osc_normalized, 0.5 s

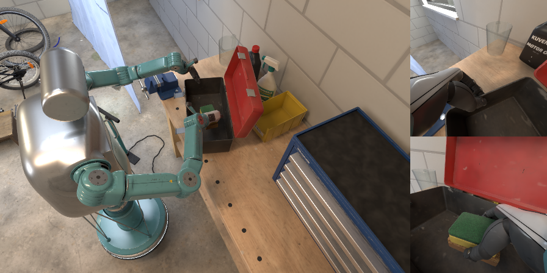R 588 49 961, 10 56 -82, 98 -18 0, 57, tips 15 8 124, 21 79 125, 4 80 125. L 633 275 985, 38 -42 -82, -33 -89 31, 0, tips 15 -40 124, 20 -53 125, 4 -56 125. Camera 215 -677 2027, 24 49 -84, 90 -43 0

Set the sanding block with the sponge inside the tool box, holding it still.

[0.016, 0.028, -0.254, 0.000, 0.000, 0.000, 0.12, 0.000, 0.000, 0.000, 0.000, 0.000, 0.000, 0.000, 0.000, 0.000, 0.000, 0.000, 0.000, 0.000, 0.000, 0.000, 1.00, 0.000, 0.000, 0.000, 0.000, 0.000, 0.000, 0.000, 0.000, 0.000]
